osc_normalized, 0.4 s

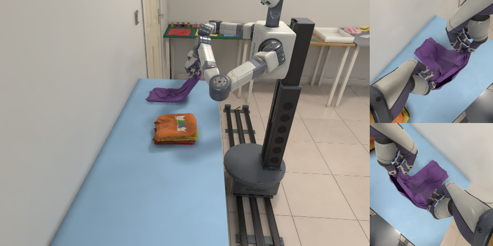R 453 -67 186, -30 9 -95, 94 22 -27, 1, tips 16 42 122, 21 57 125, 4 58 124, -13 54 122, -28 56 109. L 459 69 187, -30 -6 -95, -92 28 28, 0, tips 16 -43 123, 21 -57 125, 4 -54 124, -12 -51 122, -28 -53 109. Base. Camera 428 1546 816, 5 -83 -55, -100 -7 1

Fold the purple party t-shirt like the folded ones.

[0.215, -0.008, 0.060, 0.000, 0.000, 0.000, 1.00, 0.000, 0.000, 0.000, 0.000, 0.000, 0.000, 0.000, 0.000, 0.000, 0.000, 0.000, 0.000, 0.000, 0.000, 0.000, 0.215, -0.008, 0.059, 0.000, 0.000, 0.000, 1.00, 0.000, 0.000, 0.000, 0.000, 0.000, 0.000, 0.000, 0.000, 0.000, 0.000, 0.000, 0.000, 0.000, 0.000, 0.000, 0.000, 0.000, 0.000]
